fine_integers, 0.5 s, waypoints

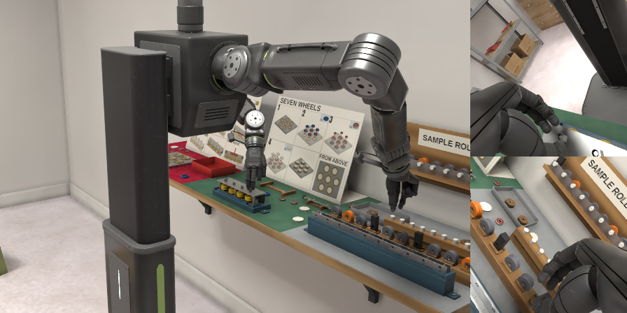R 401 -379 151, 0 0 -100, 96 29 0, 16, tips 12 25 104, 20 54 105, 5 54 106, -8 33 55, -18 33 50. L 346 129 78, 0 1 -100, 59 81 1, 18, tips 13 -24 104, 20 -55 105, 6 -54 106, -9 -34 55, -18 -33 49. Base. Camera -706 -1219 640, 57 78 -27, 81 -59 1
40119,-37936,15120,18690,25234,-25,1630,1229,2501,10432,2014,5374,10536,501,5408,10570,-830,3346,5540,-1797,3312,5019,34626,12908,7759,-9783,-29827,-205,1830,1270,-2367,10445,1991,-5472,10532,559,-5442,10550,-856,-3427,5463,-1828,-3348,4924,0,0,0

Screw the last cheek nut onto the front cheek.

40119,-37952,15116,18694,25234,-26,1636,1233,2461,10435,2014,5380,10534,501,5415,10568,-834,3340,5531,-1778,3313,5031,34557,12795,7715,6682,-30651,-110,1854,1284,-2362,10445,1990,-5563,10537,509,-5442,10549,-859,-3432,5480,-1741,-3244,4992,-3,5,0
